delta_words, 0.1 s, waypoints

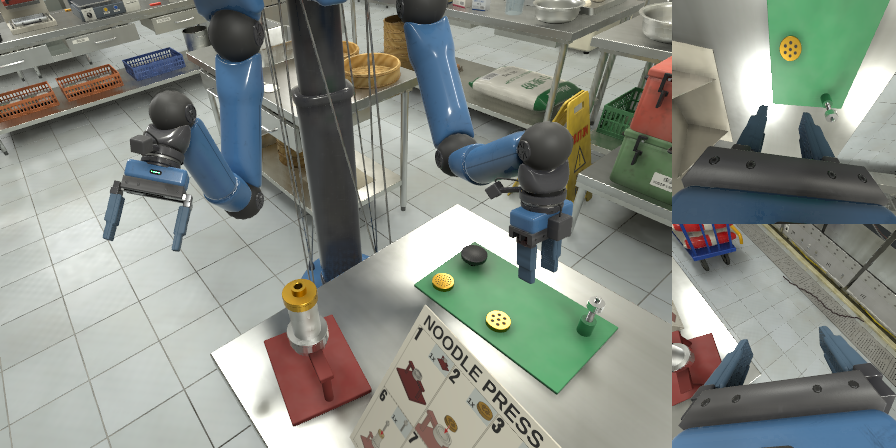R -356 444 535, -20 62 -76, -93 -35 -4, 94. L 307 578 540, 7 97 -24, 88 6 48, 45. Base. Camera 780, -6 63 77, 100 9 0

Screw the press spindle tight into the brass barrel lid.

R right 1 down 1 ccw 1 L right 119 down 54 away 7 tipaway 12 ccw 37 tipleft 8 B500501500
